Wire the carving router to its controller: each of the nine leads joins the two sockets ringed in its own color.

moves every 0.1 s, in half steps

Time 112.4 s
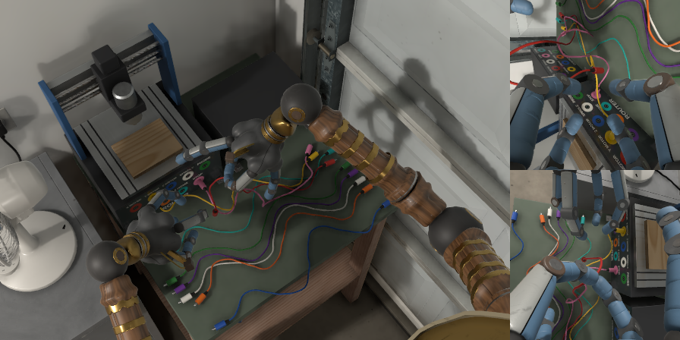C560 R476808422443581488501515599000t500493666i616500677m500507665r384500677e596796379 L451832408544564563532555423062t500541679i540500679m500459678r459500679e459817271

hold
hold
hold
hold
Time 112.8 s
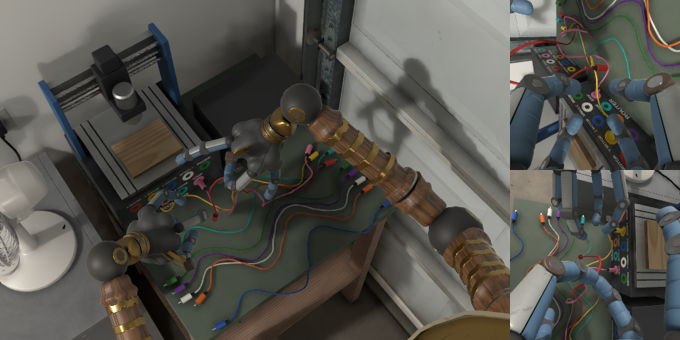C560 R476808422443581488501515599000t500493666i616500677m500507665r384500677e596796379 L451832408544564563532555423062t500541679i540500679m500459678r459500679e459817271

hold
hold
hold
hold
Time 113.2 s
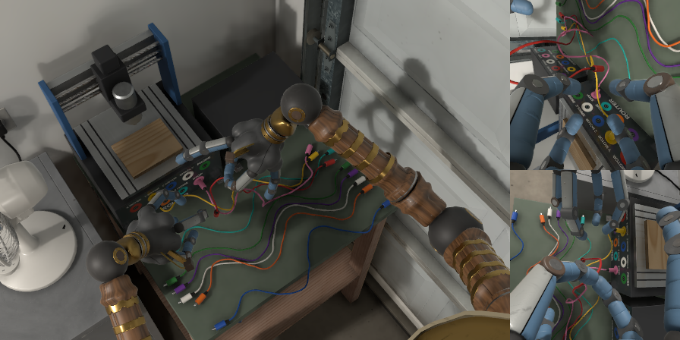C560 R476808422443581488501515599000t500493666i616500677m500507665r384500677e596796379 L451832408544564563532555423062t500541679i540500679m500459678r459500679e459817271

R500488496e500488511 L500486491
R500480496 L501474487
R501474497 L501470487
R498474496 L501470487
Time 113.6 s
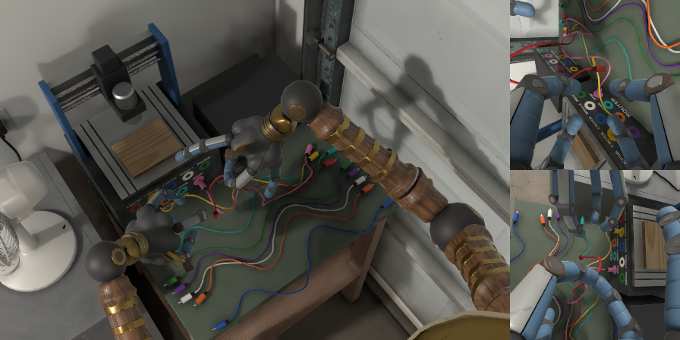C560 R476805422443581488501515599000t500493666i616500677m500507665r384500677e597794381 L451828406543564563532555423062t500541679i540500679m500459678r459500679e459817270

R498474496 L499470487
R498476496 L499472487
R501476497 L500482491
R501476497
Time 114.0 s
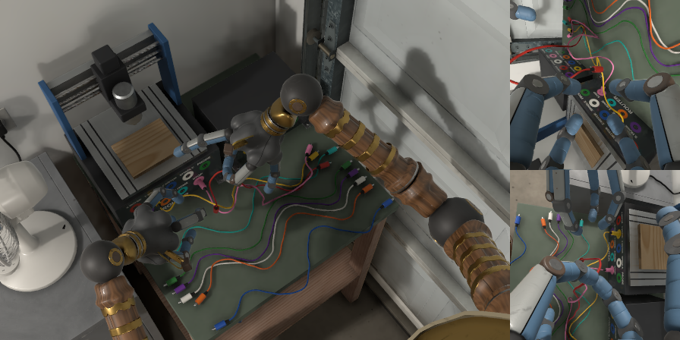C560 R476800422443581488501515599000t500493666i616500677m500507665r384500677e596791383 L451823404543564563532555423062t500541679i540500679m500459678r459500679e459817270

hold
hold
hold
hold
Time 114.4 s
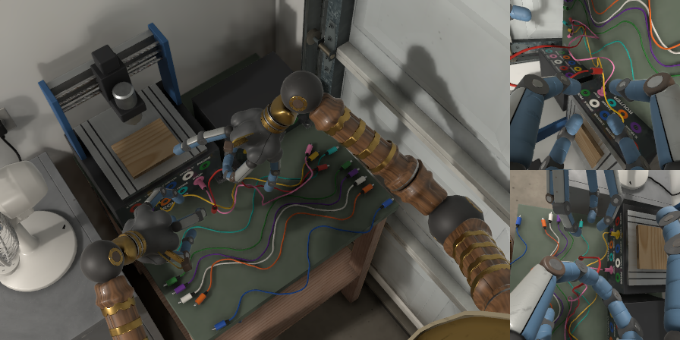C560 R476798422443581488501515599000t500493666i616500677m500507665r384500677e596791383 L451823404544564563532555423062t500541679i540500679m500459678r459500679e459817270

hold
hold
hold
hold
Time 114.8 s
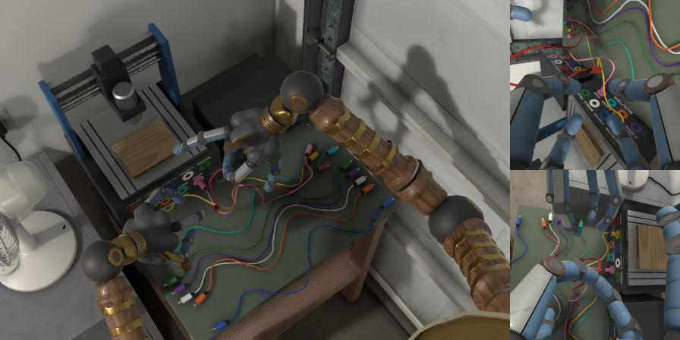C560 R476798422443581488501515599000t500493666i616500677m500507665r384500677e596791383 L451823404544564563532555423062t500541679i540500679m500459678r459500679e459817270

hold
hold
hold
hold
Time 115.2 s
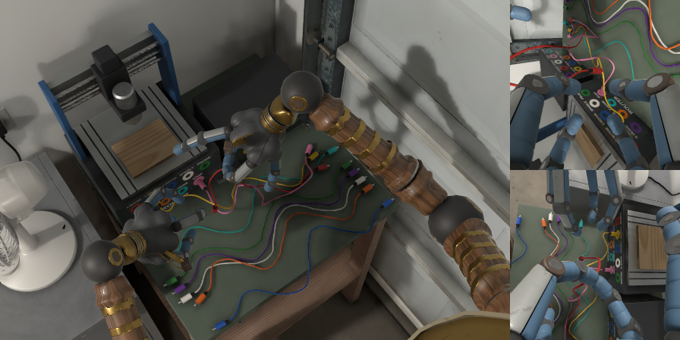C560 R476798422443581488501515599000t500493666i616500677m500507665r384500677e596791383 L451823404544564563532555423062t500541679i540500679m500459678r459500679e459817270

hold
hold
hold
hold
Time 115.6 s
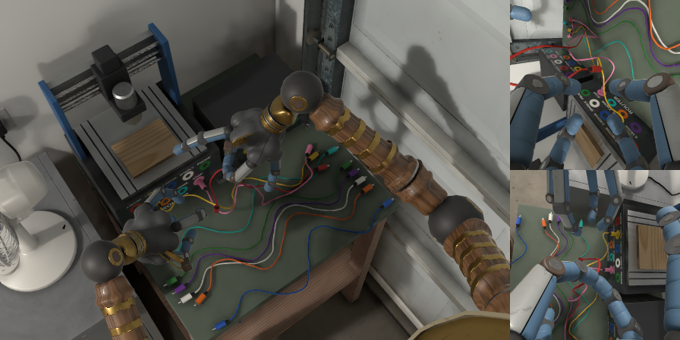C560 R476798422443581488501515599000t500493666i616500677m500507665r384500677e596791383 L451823404544564563532555423062t500541679i540500679m500459678r459500679e459817270

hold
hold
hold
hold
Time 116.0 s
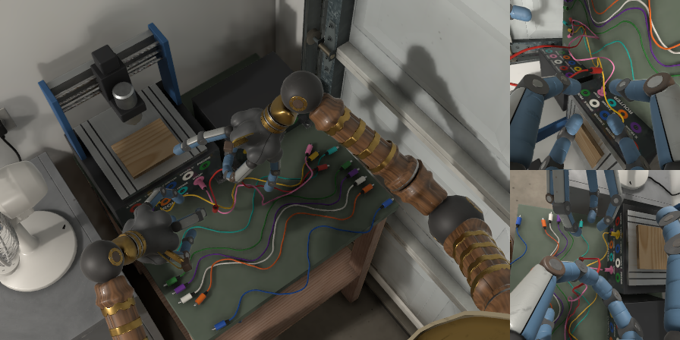C560 R476798422443581488501515599000t500493666i616500677m500507665r384500677e596791383 L451823404544564563532555423062t500541679i540500679m500459678r459500679e459817270

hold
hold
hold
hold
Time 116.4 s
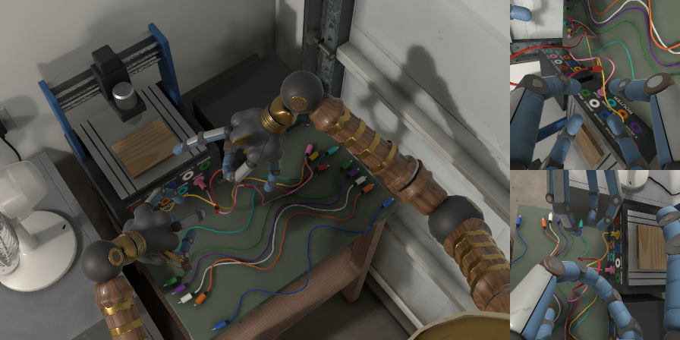C560 R476798422443581488501515599000t500493666i616500677m500507665r384500677e596791383 L451823404544564563532555423062t500541679i540500679m500459678r459500679e459817270

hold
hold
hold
L523518503494496516500
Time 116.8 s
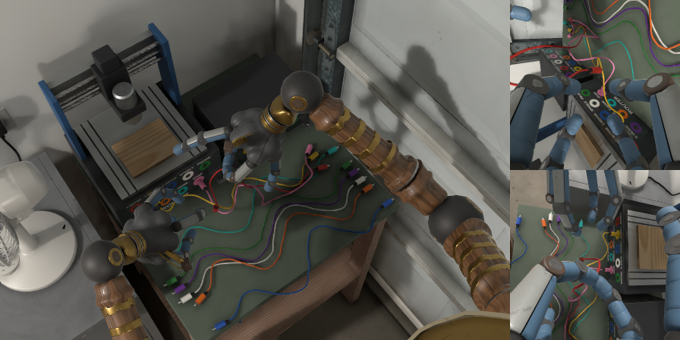C560 R476798422443581488501515599000t500493666i616500677m500507665r384500677e596791383 L451823404544564563532555423062t500541679i540500679m500459678r459500679e459817270

L543536509488490532500
R501496497 L554540513487488534500
L548534514490488531500
L539528518492492526500
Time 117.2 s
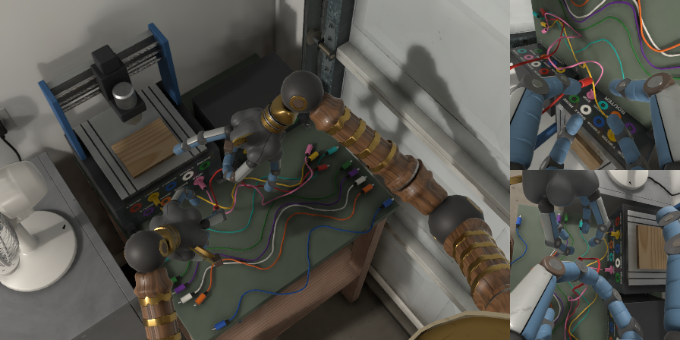C560 R476798422443581488501515599000t500493666i616500677m500507665r384500677e596791383 L460832407522577560526554420062t500541679i540500679m500459678r459500679e465819271

L529524522495494518500t500498500i498500500m500502500r503500500e504490520
L523520527496496511500t500492500i492500500m500508500r509500500
L519516529497496508500t500488500i489500500m500511500r512500500
L519514529499498507500t500488500i488500500m500511500r512500500
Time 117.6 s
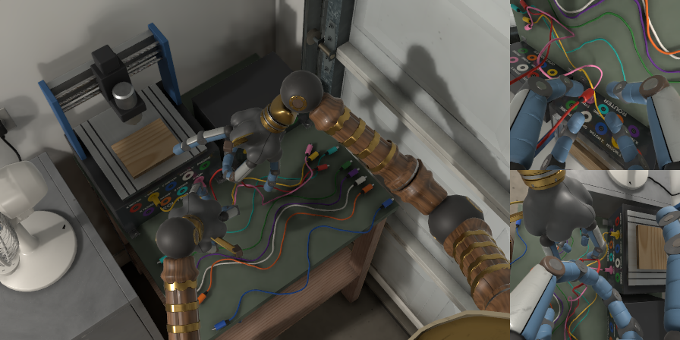C560 R476798422443581488501515599000t500493666i616500677m500507665r384500677e596790383 L465837413512581557523554419048t500533679i534500679m500466679r466500679e466817276

L516512526498498505500t500495500i495500500m500505500r506500500
L509504516t500495500i495500500m500505500r506500500
Lt500495500i495500500m500505500r506500500
Lt500495500i495500500m500505500r506500500
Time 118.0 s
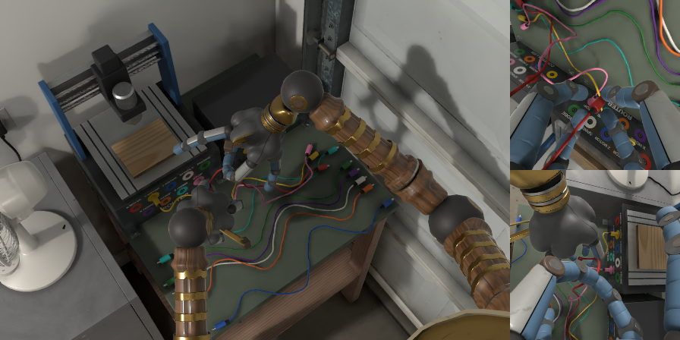C560 R476798422443581488501515599000t500493666i616500677m500507665r384500677e596790383 L467839418510582556522553418032t500525679i526500679m500473679r475500679e466815279

Lt500495500i494500500m500505500r506500500
L498498496t500495500i495500500m500505500r506500499
Lt500495500i494500500m500505500r506500499
Lt500495500i494500500m500505500r506500500
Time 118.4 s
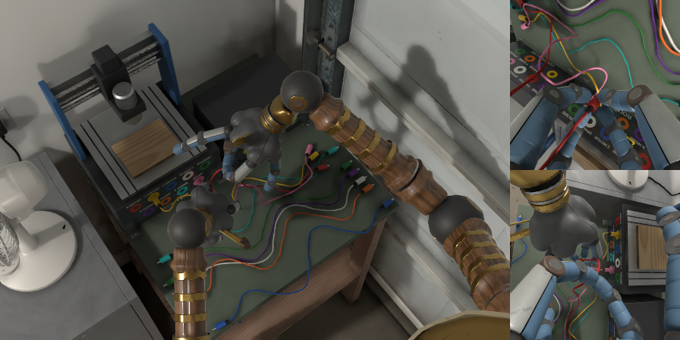C560 R476798422443581488501515599000t500493666i616500677m500507665r384500677e596790383 L467839417510582556522553418020t500518679i520500679m500479679r482500679e466815279

Lt500495500i494500500m500506500r505500500
Lt500495500i494500500m500506500r505500500
Lt500499499i499500499m500506499r501500499
Lt500491495i486500492m500513493r514500492
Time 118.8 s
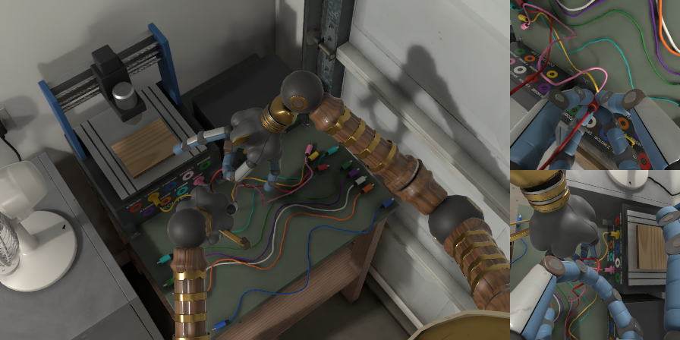C560 R476798422443581488501515599000t500493666i616500677m500507665r384500677e596790383 L467839417510582556522553418012t500515680i517500681m500483680r485500680e466815279

Lt500482490i474500484m500525485r526500484
Lt500476485i465500477m500532477r535500476
hold
hold
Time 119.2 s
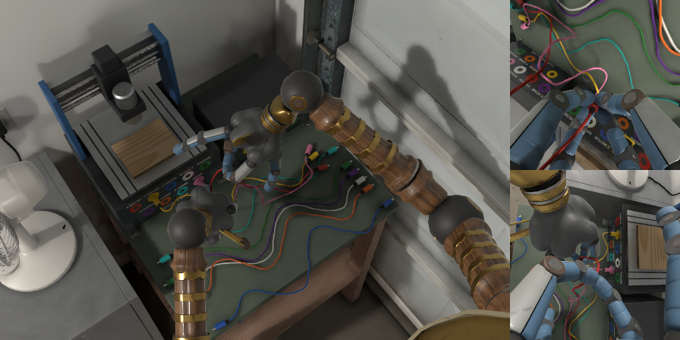C560 R476798422443581488501515599000t500493666i616500677m500507665r384500677e596790383 L467839417510582556522553418008t500513679i514500679m500485679r487500679e466815279

Li467500477
hold
hold
L498498496
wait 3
R500502496t500508492i503500498m500487490r498500499
R500504496t500497496i514500492m500500494r486500492 L498496496500502504500
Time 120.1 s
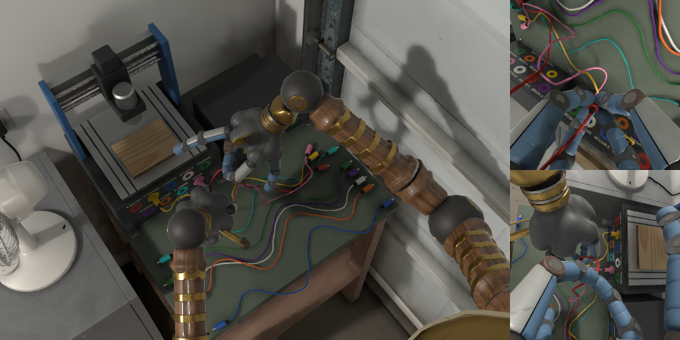C560 R476798422443581488501515599000t500493666i616500677m500507665r384500677e596791383 L467839417510582556522553418008t500513679i514500679m500486679r487500679e466815279

R498508496t500486497i520500489m500514498r478500487 L488500492499512522500
R499512498t500483499i521500487m500522503r478500486 L475502489495520539500
Rt500486501i515500489m500517502r484500489 L471504489495524548500
Rt500493500r490500492 L471504489494526551500
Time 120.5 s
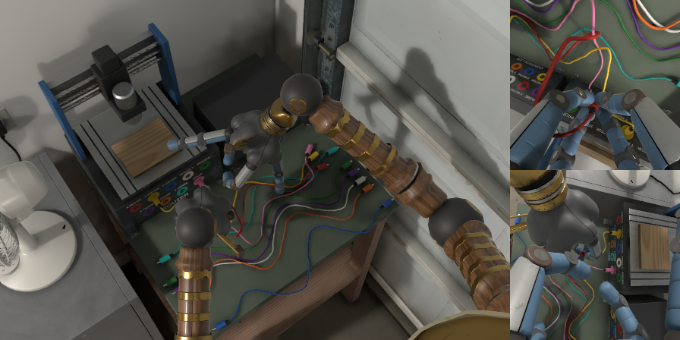C560 R476801422443581488501515599028t500477663i639500664m500524665r359500662e596792382 L462839416496584554498554416008t500513679i514500679m500486679r487500679e465815279

R500498496 L472506486491524550500
Ri505500496m500500499 L470504487493524549500
L472506486493526549500
Ri505500496 L469508485493524549500
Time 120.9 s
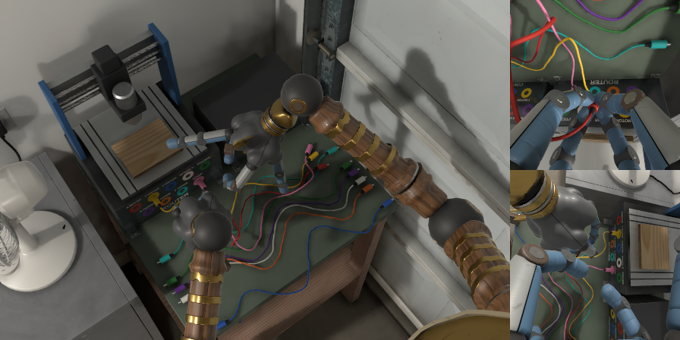C560 R476801422443581488501515599032t500474663i643500660m500526663r354500658e596792382 L455841414475581552462542417008t500513679i514500679m500486679r487500679e463815277

Ri503500497 L469508485494524551500
L468508486494524551500e488508479
Ri502500498 L469510483495524548500
Ri504500496 L466512482495524548500
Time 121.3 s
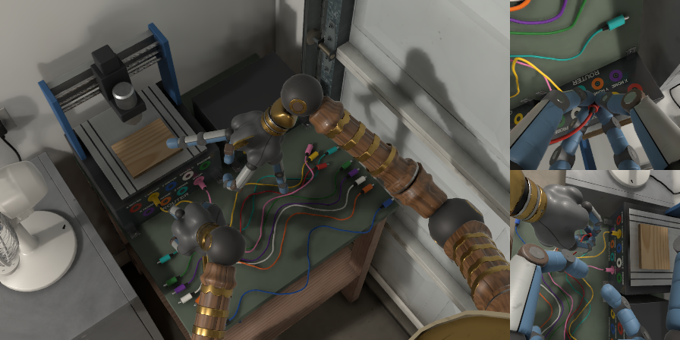C560 R476801422443581488501515599032t500474663i643500660m500526663r354500658e596792382 L447843411456571556436519426008t500513679i514500679m500486679r487500679e462818271

Ri504500496 L466512482493526549500
L464512483494526551500
L463514481494524551500
Ri503500497 L461514482495524548500
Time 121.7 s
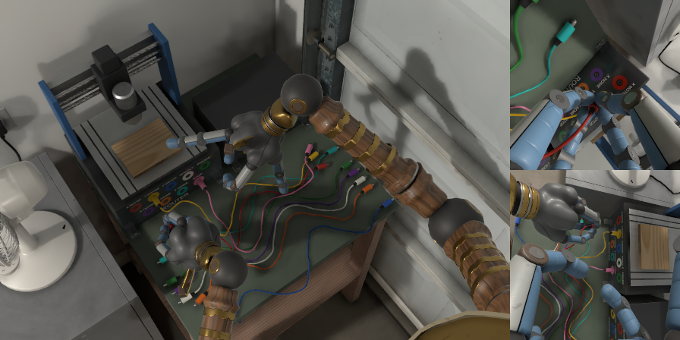C560 R476801422443581488501515599032t500474663i643500660m500526663r354500658e596792382 L439845408444554562421487440008t500513679i514500679m500486679r487500679e462822262

L463512486495524548500
Ri503500497 L463512490496526550500e490508463
Ri505500496 L467512499494526551500
L466512506493524549500
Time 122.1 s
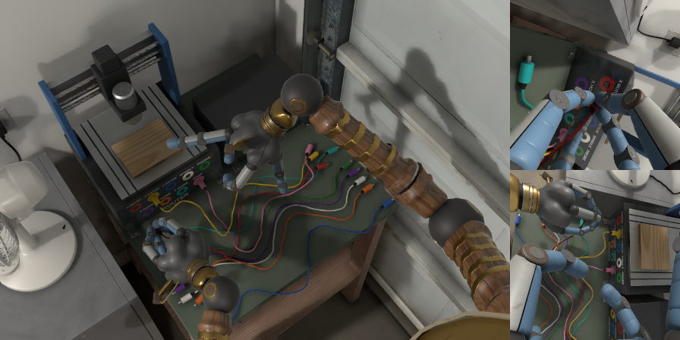C560 R476801422443581488501515599032t500474663i643500660m500526663r354500658e596792382 L431848407440535572422454457008t500513679i514500679m500486679r487500679e461824253

Ri503500497 L468510516495524548500
L469508520496524545500
L481504513497516528500
hold
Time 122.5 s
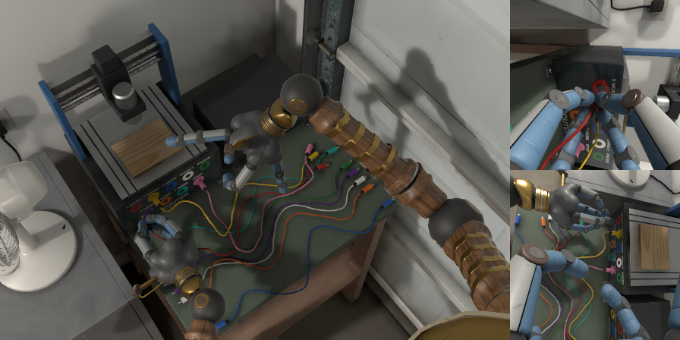C560 R476801422443581488501515599032t500474663i646500657m500526663r354500658e596792382 L425849412443520580434430471008t500513679i514500679m500486679r487500679e456823251

hold
hold
hold
hold
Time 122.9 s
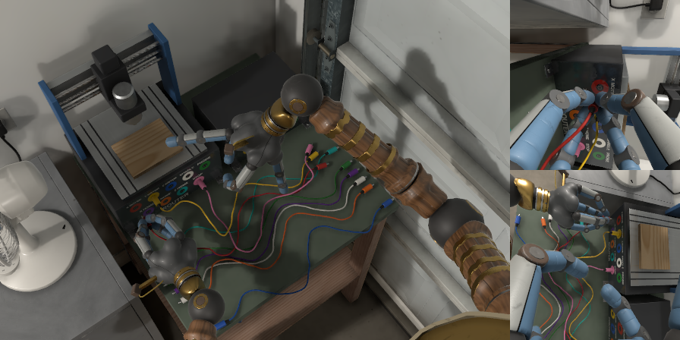C560 R476801422443581488501515599032t500474663i646500657m500526663r354500658e596792382 L425849412444520580434431471008t500513679i514500679m500486679r487500679e456823251

L491498508
L482498519
L480498524
L482496523
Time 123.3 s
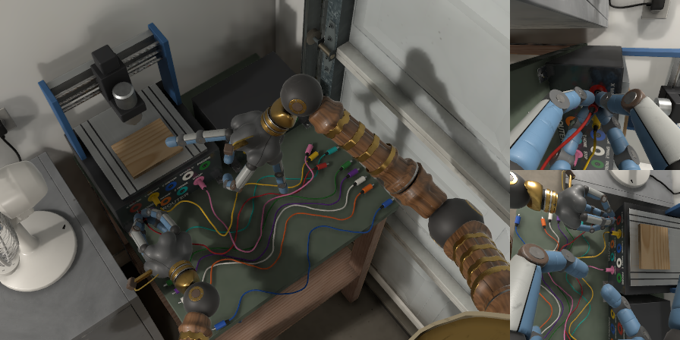C560 R476801422443581488501515599032t500474663i646500657m500526663r354500658e596792382 L421849416443519580434431470008t500513679i514500679m500486679r487500679e453820256

L484496518
L487496515
hold
hold
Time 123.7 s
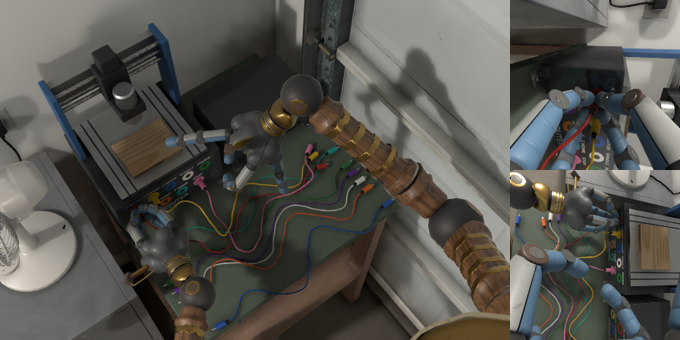C560 R476801422443581488501515599032t500474663i646500657m500526663r354500658e596792382 L420849418443520580434431471008t500513679i514500679m500486678r487500679e451818259

hold
L493496505
L491496508
L490496511
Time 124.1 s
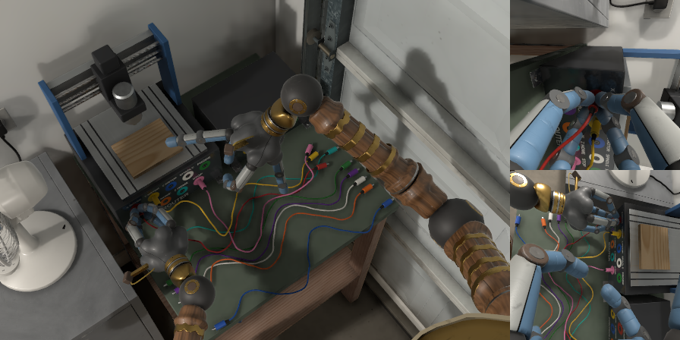C560 R476801422443581488501515599032t500474663i646500657m500526663r354500658e596792382 L419849419443520580434431471008t500513679i514500679m500486678r487500679e451818260

L488496512
L486496513497500499500
L484496518494498496500
L485498520499494498500
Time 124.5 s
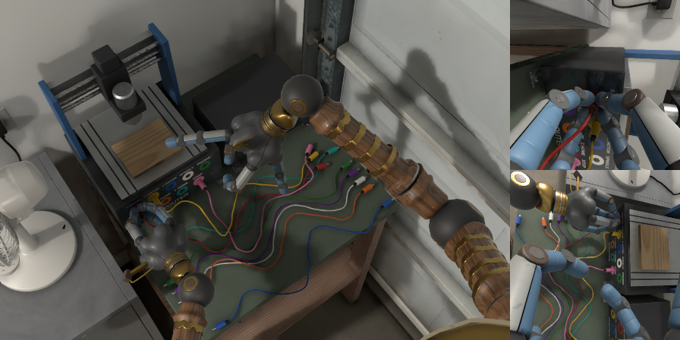C560 R476800421443581488501515599032t500474663i646500657m500526663r354500658e596792382 L419849420443523579433431472007t500513678i514500679m500486678r487499679e450817261

L484502522507490506500
L483504521510498509500
L479504518510510509500
L477502517503516503500
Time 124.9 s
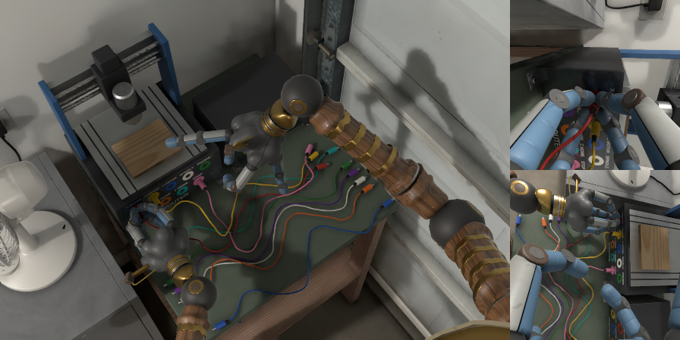C560 R476800421443581488501515599032t500474663i646500657m500526663r354500658e595792382 L419850420443515581436430468007t500514679i514501678m500487677r487500679e452818262

L477498517494514496500
L479498518494502496500
L483498521497492499500
L484500522
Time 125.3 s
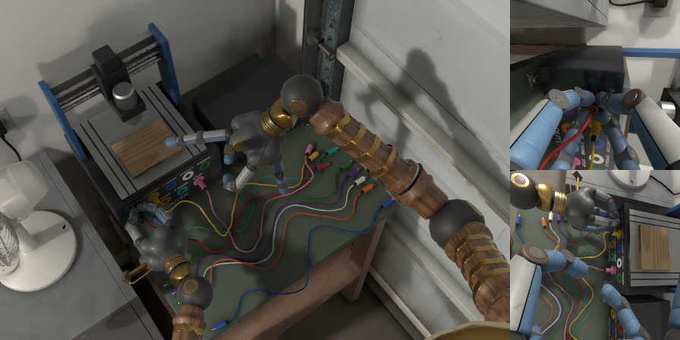C560 R476800422443581488501515599032t500474663i646500657m500526663r354500658e595792382 L419849420444520580434431471007t500513678i514500678m500486678r487500679e451817261

hold
hold
L492498506
L500496496
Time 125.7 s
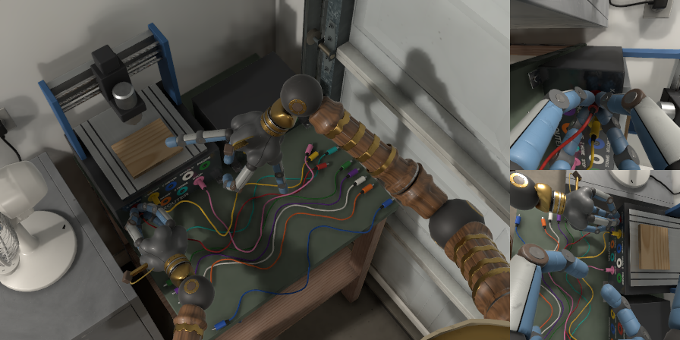C560 R476801422443581488501515599032t500474663i646500657m500526663r354500658e595792383 L419849419444520580434431471008t500513678i514500679m500486678r487500679e451818261

L502496495
hold
hold
hold
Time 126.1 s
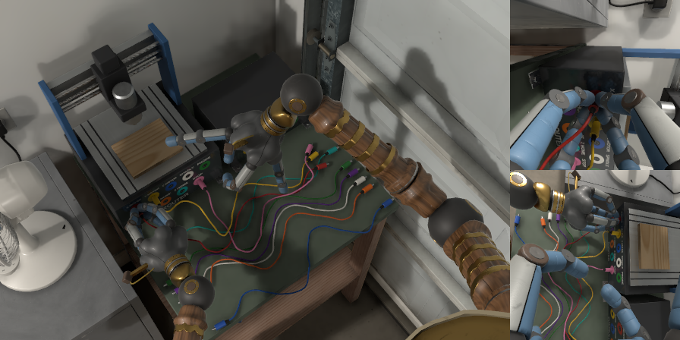C560 R476801422443581488501515599032t500474663i646500657m500526663r354500658e596792383 L419849419444520580434430471008t500513679i514500679m500486678r487500679e451818260

L496496506
L491498510t500478486i468500478m500530479r532500477
Lt500485490i476500484m500522485r524500484
L492498506t500497496i493500494m500507495r506500494
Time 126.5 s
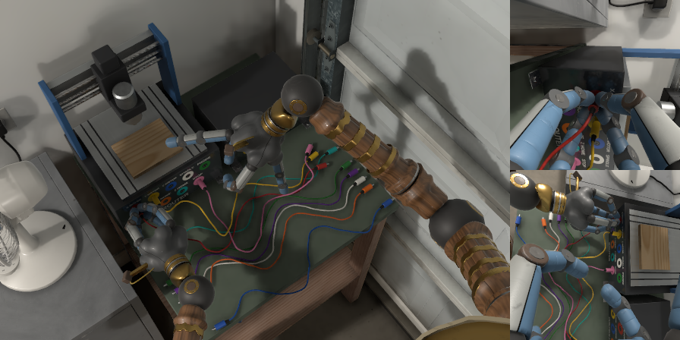C560 R476800422443581488501515599032t500474663i646500657m500526663r354500658e596792382 L419849419444520580434430471008t500513678i515500679m500486678r487499679e451818260

L496498502t500506500i505500499m500495500r494501499
L500496496t500507501i506500501m500494502r492500501
Lt500507501i506499501m500493502r492500501
L505494491t500503501i504499501r496500501
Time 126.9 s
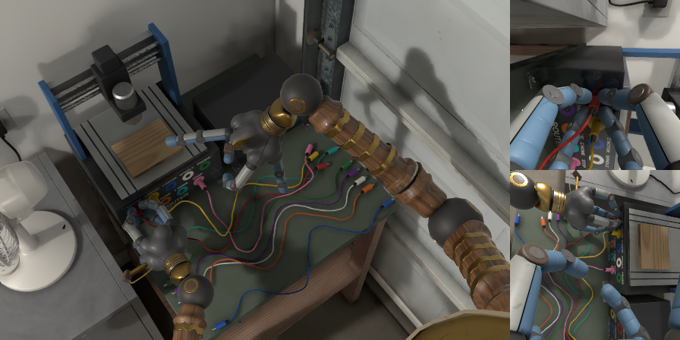C560 R476801422443581488501515599032t500474663i646500657m500526663r354500658e596792382 L419849420444520580434430471022t500521678i521500678m500479679r479500679e451818260

L516488476501498497500i501500500m500499500r499500500e502508486
L527480457500496496500e512518468
L531470451500494491500t500499500i499500500e521520464
L530460454502490486500e523518472
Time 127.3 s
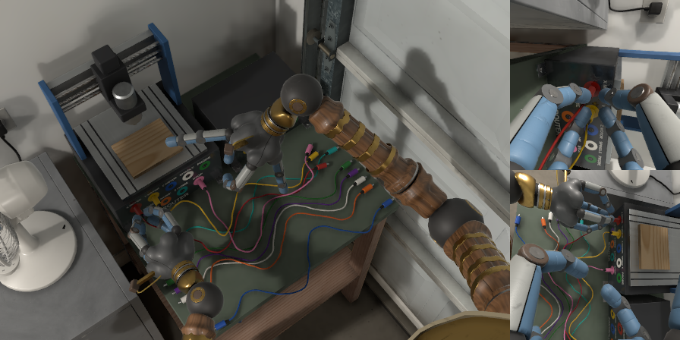C560 R476801422443581488501515599032t500474663i646500657m500526663r354500658e596792382 L424844411442523578432434468022t500521679i521500679m500479679r479500679e454822253

L522450460503484477500
L513446466502478469500t500503500i503500500m500497500r498500500
L501444473501474462500t500509500i509500500m500492500r492500500
L494450481501470458500t500514500i514500500m500487500r487500500
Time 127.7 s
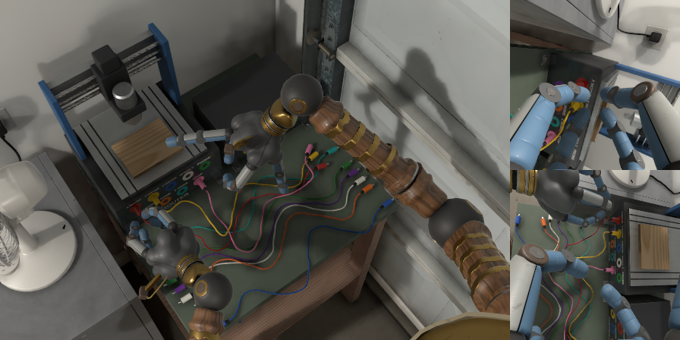C560 R476801422443581488501515599032t500474663i646500657m500526663r354500658e596792382 L426833404437537569424453456033t500527679i526500678m500474679r475500678e458823252

L485452487502468455500t500516499i517500500m500483500r483500500
L480452489503468453500t500511500
L477454488503468453500t500506500
R499504494501500497500t500502500m500497500 L477454488501468454500
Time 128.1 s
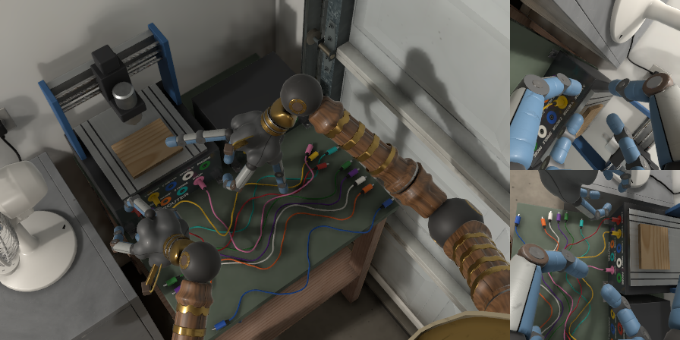C560 R476801422443581488501515599032t500474663i646500657m500526663r354500658e596792382 L422825402439557555425481437061t500540679i540500678m500460679r460500678e454818263

R493538484504500485500t500505500m500495500 L478454490501468454500
R486574469508500473500m500495500e476494504 L476454491501468454500
R481592462507500466500t500504500m500495500e467492504 L474456490501470452500
R482594464509500466500t500504500m500495500e457492501 L473456488502470451500
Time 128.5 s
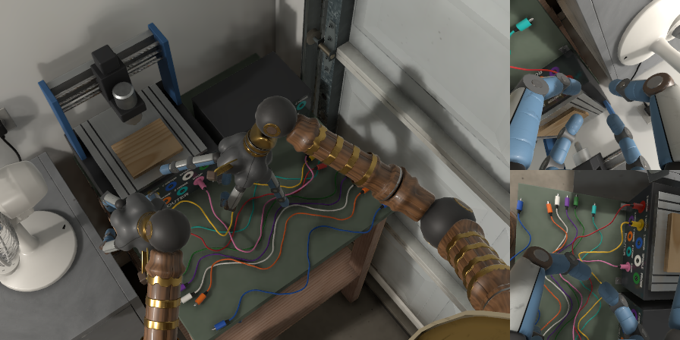C560 R474818417461592492503510599020t500480663i646500657m500520663r354500658e592792383 L417816400452577542440506420061t500541679i540500678m500459679r460500679e449810275

R485592465509500466500t500501500m500498499e454494499 L475456487503468453500
R485592465508502468500t500503498i496500503m500495496r502500501e449496498 L477460488501470458500
R485590467507502471500t500501500i500500501m500499499r500500499e448498497 L486472493499484474500
R486588469508500473500t500503499i498500502m500495498r502500501e448498492 L494490496500496491500
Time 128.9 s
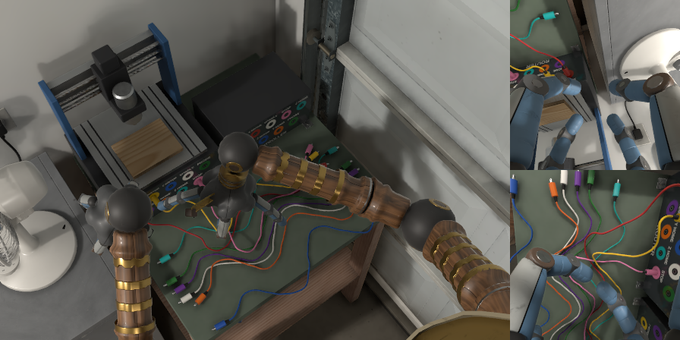C560 R471839410483599497506504600014t500482662i644500659m500516661r356500659e582791382 L414810398467587536458520412061t500541679i540500678m500459679r460500679e445802283

R487584471507500477500t500505497i494500505m500492496r506500505e449500489 L501498497
R490578472505500481500t500506496i492500506m500490494r507500506
R496548482503500488500t500499502i503500497m500504503r497500497 L501498497500500500500
R499514494
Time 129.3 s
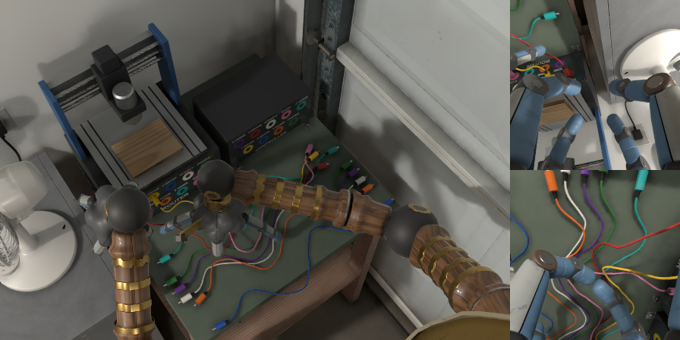C560 R470853406496600500506500600006t500486661i641500661m500512659r359500661e574792379 L414810398467587536458521412061t500541679i540500678m500459679r460500679e445802283

hold
Rr498500499
hold
Rr499500500
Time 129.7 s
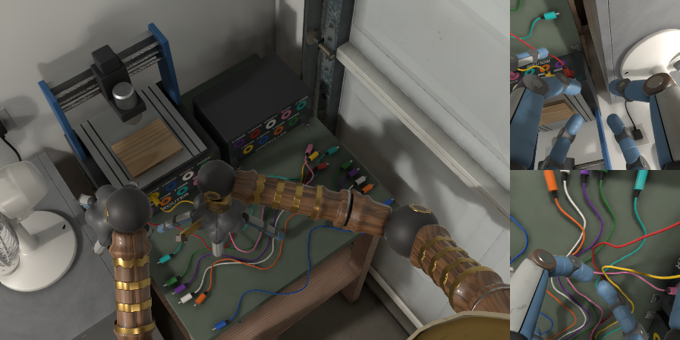C560 R470853406496600500506500600013t500484663i645500658m500516662r354500658e574792379 L414810398467587536458521412061t500541679i540500678m500459679r460500679e445802283

R494498511500506500500 L505500487503500488500
R482500534499518498500 L518504470509500466500
R473502549500526496500 L525508456513500450500
R471504552499526494500 L526510454513500446500
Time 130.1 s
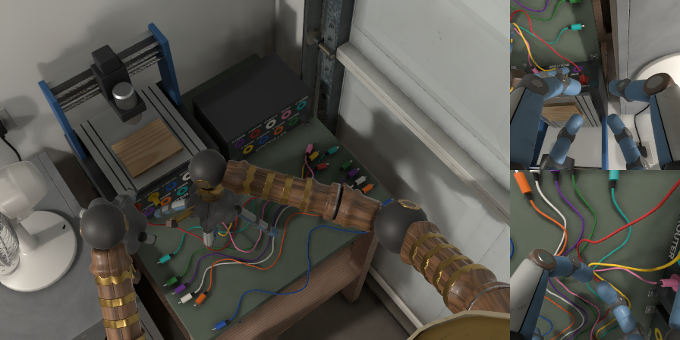C560 R466853414498600500520501598013t500484663i645500658m500516662r353500657e567789380 L419811392490590542466537414062t500541679i540500678m500459679r460500679e446806279

R477502541500520496500 L526510454515500445500
Ri499502502 L526510454514500443500
R502500510i500504500 L521506464511500456500
Ri503506498 L511502484
